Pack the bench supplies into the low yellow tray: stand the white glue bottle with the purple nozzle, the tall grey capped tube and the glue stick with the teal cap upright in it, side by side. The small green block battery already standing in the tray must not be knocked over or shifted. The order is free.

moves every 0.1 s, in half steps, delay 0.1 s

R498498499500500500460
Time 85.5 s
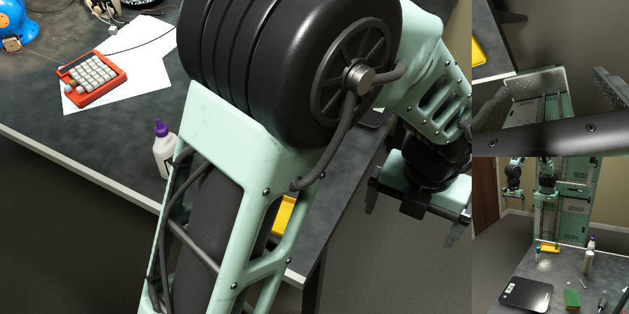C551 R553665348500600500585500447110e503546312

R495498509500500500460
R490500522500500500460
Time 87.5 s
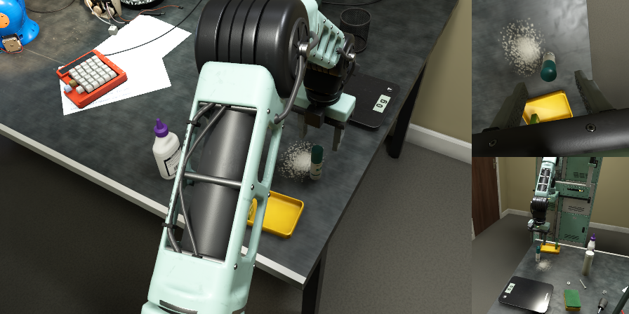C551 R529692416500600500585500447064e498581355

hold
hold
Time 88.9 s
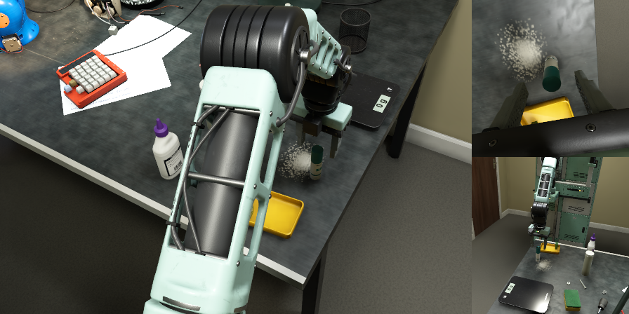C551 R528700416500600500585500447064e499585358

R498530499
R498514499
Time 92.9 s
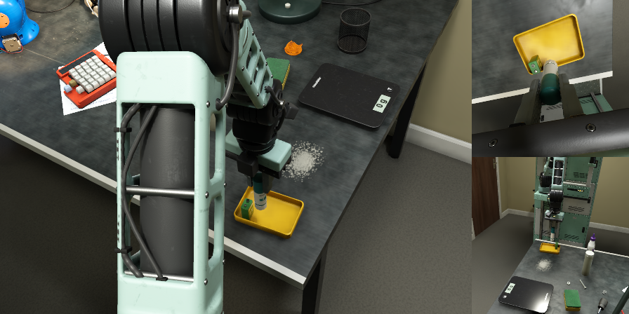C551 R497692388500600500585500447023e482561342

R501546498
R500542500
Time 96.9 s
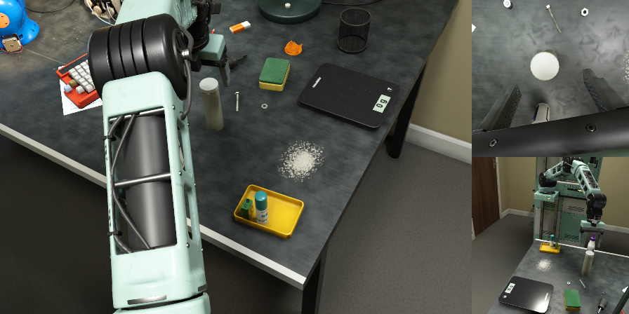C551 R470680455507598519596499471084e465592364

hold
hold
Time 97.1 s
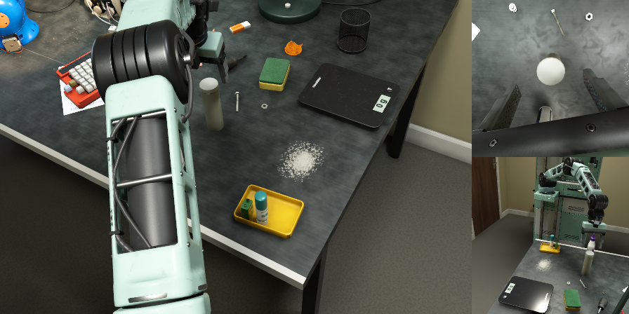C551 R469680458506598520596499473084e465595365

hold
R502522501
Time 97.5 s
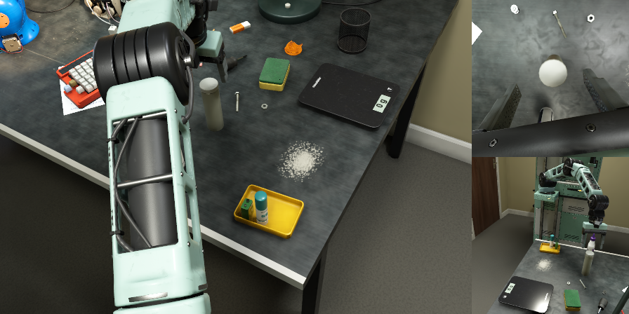C551 R469681458506598520596500473084e465596366

R505560510
R502548507
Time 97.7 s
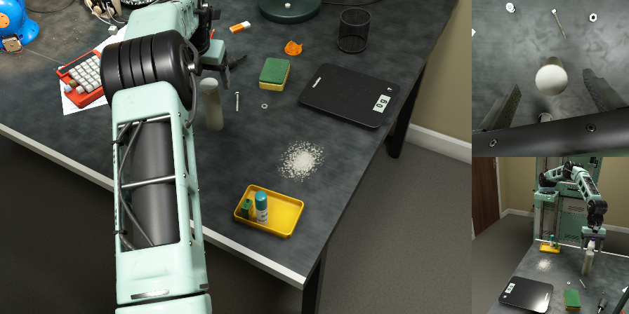C551 R470688459506598520596500473084e466601368

R502534505
R501516503
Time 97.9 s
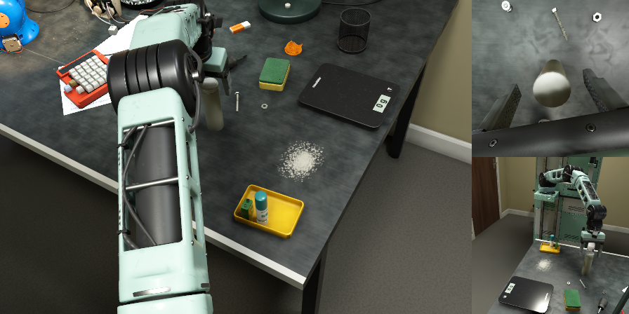C551 R470694460506598520596499473084e466605369

hold
hold
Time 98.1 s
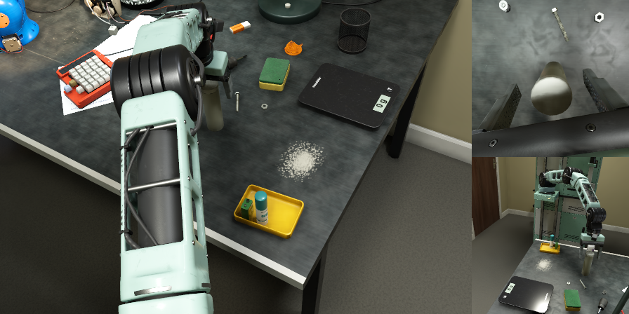C551 R471696461506598520596500473084e466607370

R499496497499500502460
R499496497499500502460
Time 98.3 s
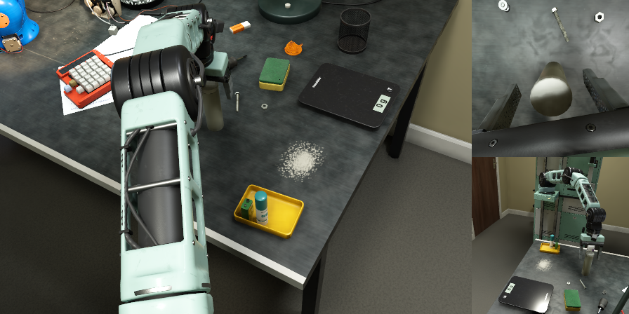C551 R471696461506598520596500473084e466607369

R501498498500500500460
R498498499500500500460
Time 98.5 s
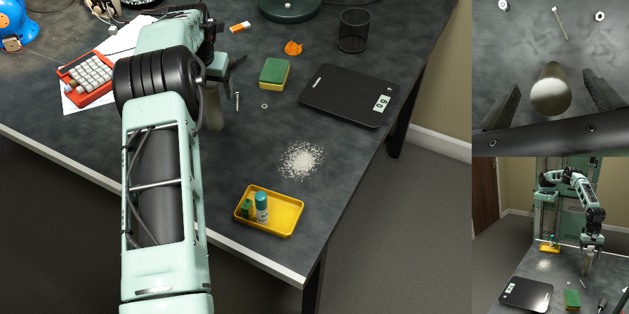C551 R471696461505598520596500473072e467607370

R498498499500500500460
R498496499502500501460
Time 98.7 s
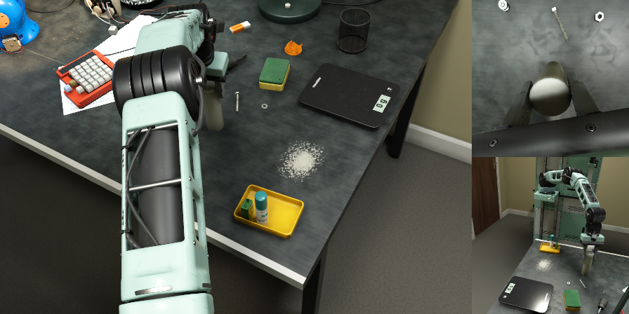C551 R471696461506598520596500473044e467607370

R499496497502500501460
R499496497500500500490
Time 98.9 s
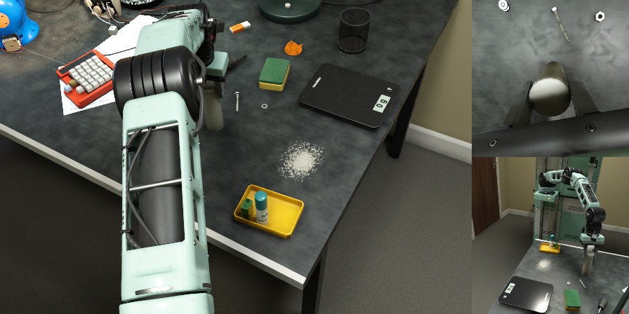C551 R471696461505598520596500473043e467607370

R499498497500500500490
R499498497501500498490
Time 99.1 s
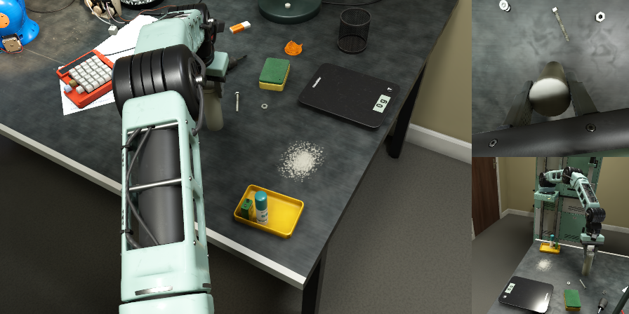C551 R471696461505598520596501473042e467607369

hold
hold
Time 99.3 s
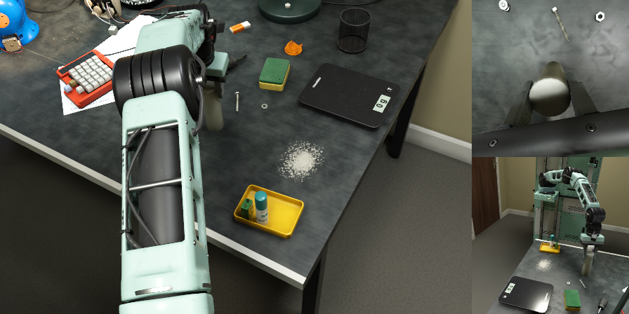C551 R471696461505598520596500473042e467607369

hold
hold
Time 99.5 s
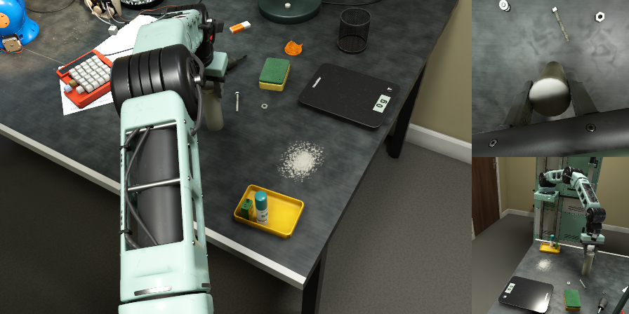C551 R470696461506598520596500473042e466607369

hold
R500480500
R501458498
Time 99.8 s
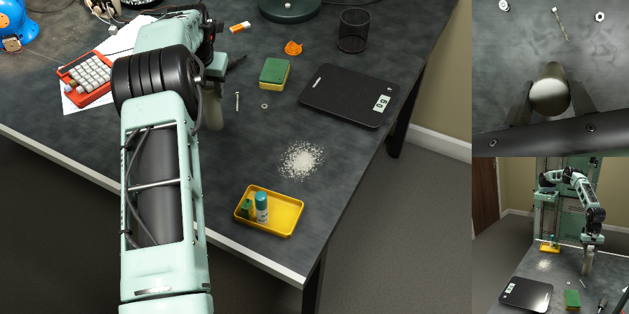C551 R470696461506598520596500473042e466607369

R503434492
R507424479
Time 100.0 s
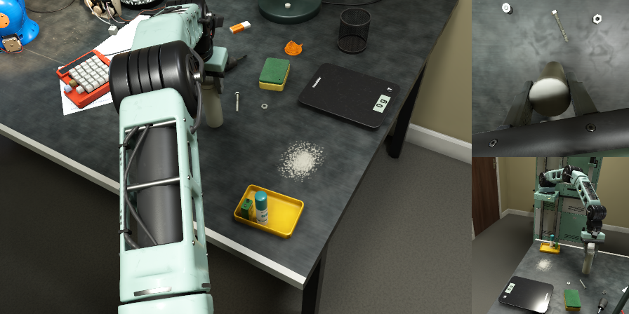C551 R471691461506598520596500473042e466605369

R521426452
R534440425
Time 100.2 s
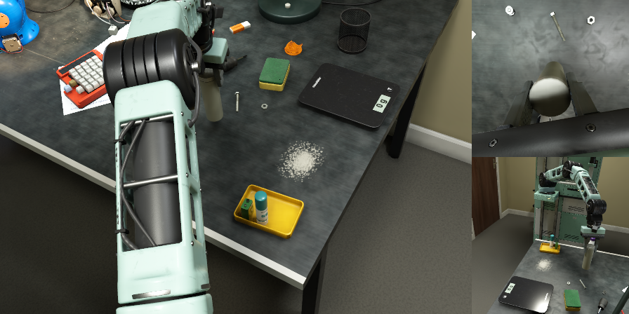C551 R472684459506598521596500473042e467599367

R544458407
R547472400
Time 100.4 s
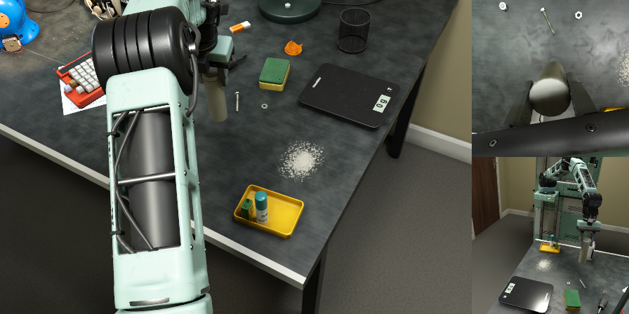C551 R476679451506598521596500473042e468588362

R548484396
R546490395
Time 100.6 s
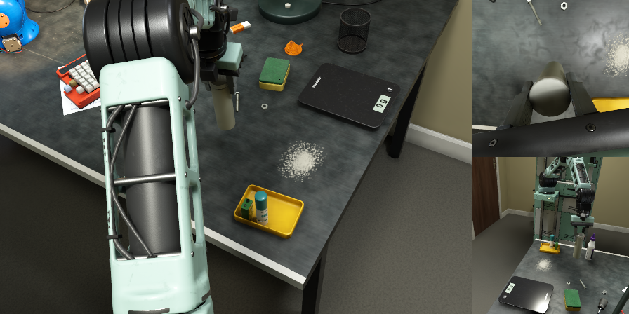C551 R480676441506598521596500473042e470578357

R546498395
R546504397
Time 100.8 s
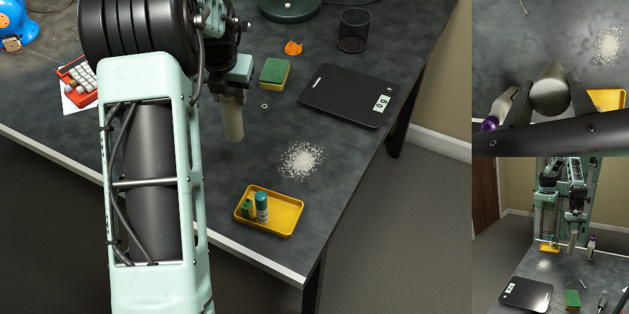C551 R485676431506598521596500473042e472570351

R548510396
R548514398
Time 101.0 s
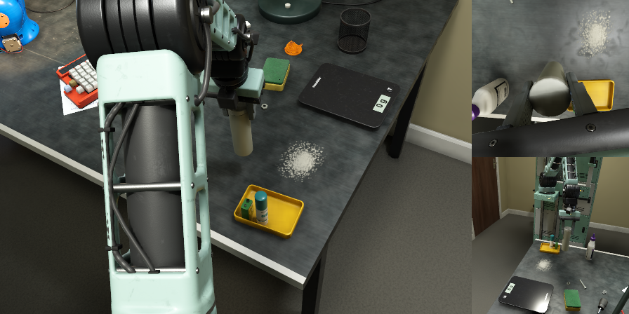C551 R490677421506598521596500473042e475565346

R542522407
R535526421
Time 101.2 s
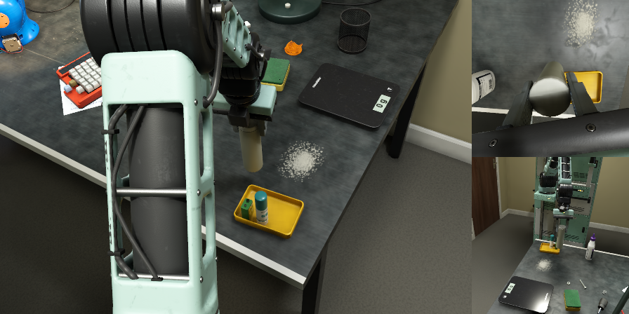C551 R495679411506598521596500473042e478561342

R525528445
R515526467
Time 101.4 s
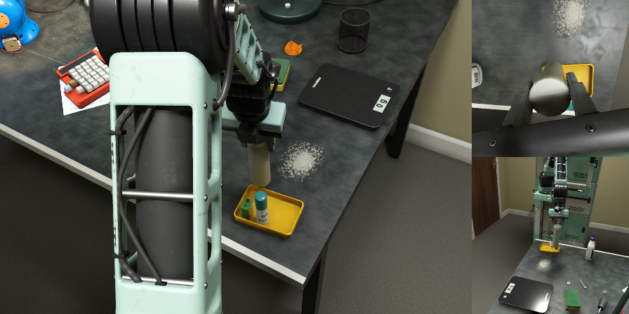C551 R498681404506598521596500473042e481559340

R505518487
R499506496
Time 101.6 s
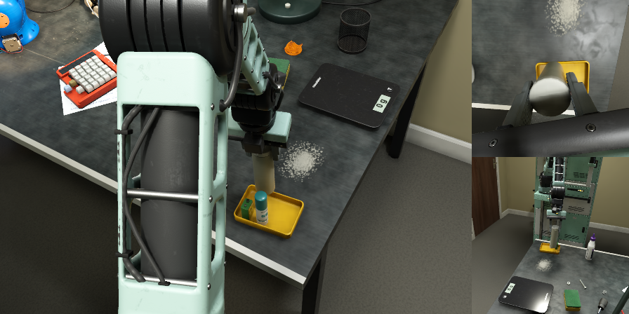C551 R500684402506598520596500473042e483559340

hold
hold
hold
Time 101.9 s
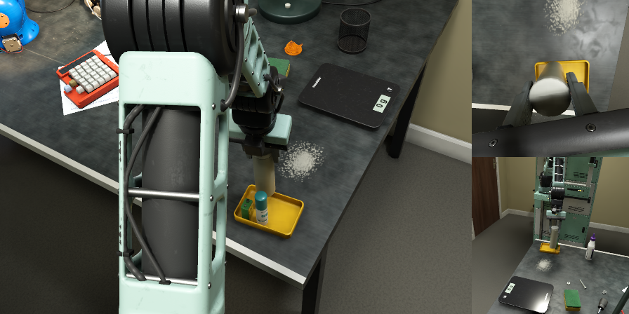C551 R500685402506598520596500473042e483559340

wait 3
R494510487
R493522477
R493534477
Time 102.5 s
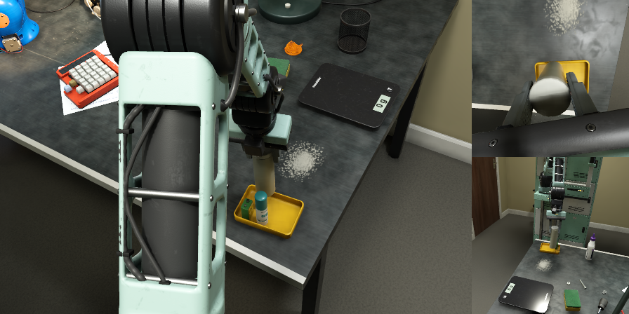C551 R499685401506598520596500473042e483559340

R496534488
R498532495
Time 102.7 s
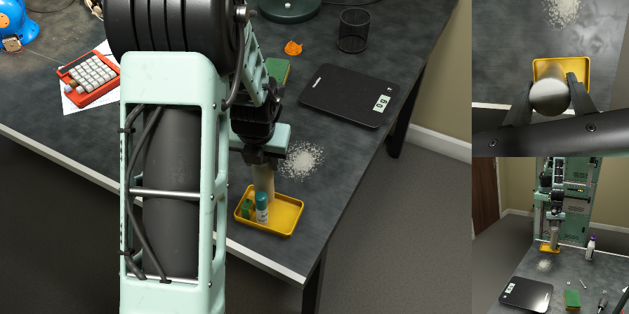C551 R499689399506598520596500473042e483560341

R499526497
R501516498
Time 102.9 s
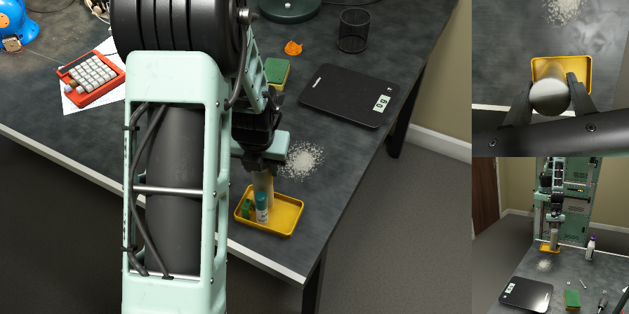C551 R499692398506598520596500473042e484562343

R498510499
hold
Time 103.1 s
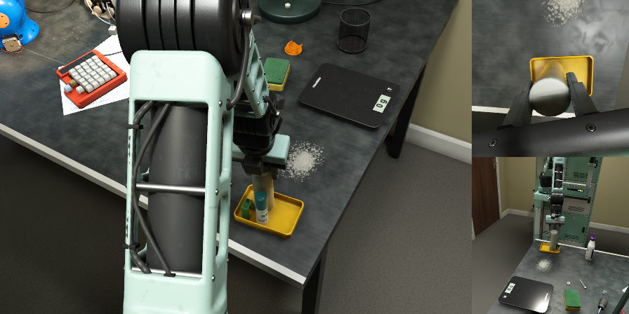C551 R499694398506598520596500473042e484563344

hold
hold
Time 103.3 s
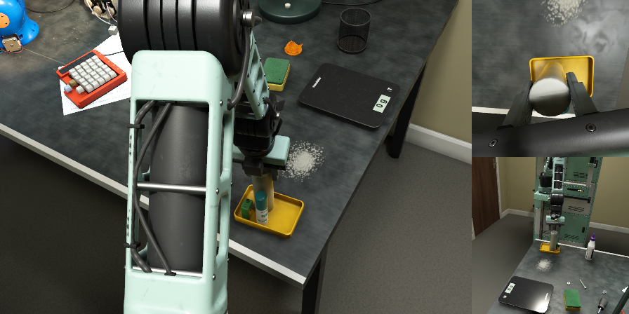C551 R499695398506598520596500473042e484564345

R501500498500500500528
hold
hold
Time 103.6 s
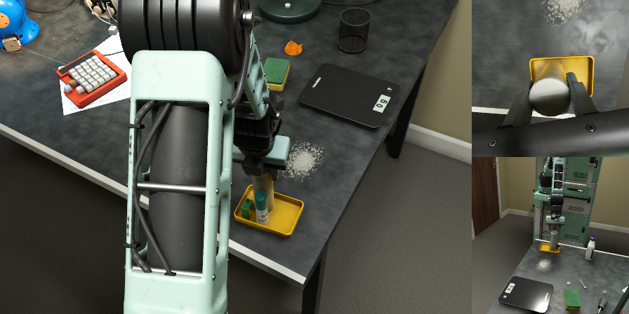C551 R499695398506598520596500473042e484564345

hold
hold
